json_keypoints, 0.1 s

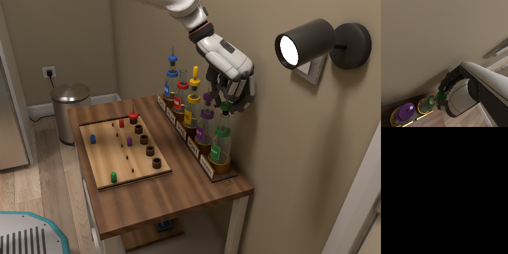R 795 -272 237, 1 0 -100, 71 -71 0, 25, tips 21 40 176, 34 86 178, 9 86 178, -14 61 79, -31 59 72. Base. Camera 364 -945 690, 36 75 -56, 91 -40 5
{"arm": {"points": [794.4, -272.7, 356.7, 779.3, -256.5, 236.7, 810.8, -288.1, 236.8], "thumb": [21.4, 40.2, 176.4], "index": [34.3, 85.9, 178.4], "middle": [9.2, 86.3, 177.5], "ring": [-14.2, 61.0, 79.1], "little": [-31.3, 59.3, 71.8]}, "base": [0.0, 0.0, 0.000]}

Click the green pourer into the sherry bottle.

{"arm": {"points": [793.3, -273.9, 347.6, 784.0, -262.9, 227.6, 804.6, -283.6, 227.7], "thumb": [22.5, 53.4, 173.3], "index": [32.7, 77.8, 176.0], "middle": [9.0, 81.0, 175.5], "ring": [-14.3, 60.7, 79.3], "little": [-30.2, 59.2, 72.4]}, "base": [0.2, 0.0, 0.000]}
